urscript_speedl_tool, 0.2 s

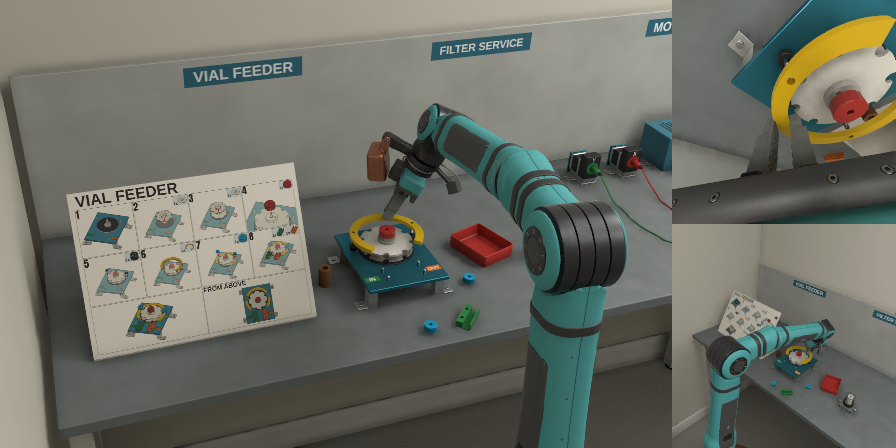R 132 909 1511, -42 91 7, -19 -1 -98, 15. Camera 1012, 1 53 85, 100 -2 0

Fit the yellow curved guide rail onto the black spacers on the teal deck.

speedl(in_tool([0.006, -0.001, 0.017, 0.00, 0.00, 0.00]), a=5)
rq_move(255)
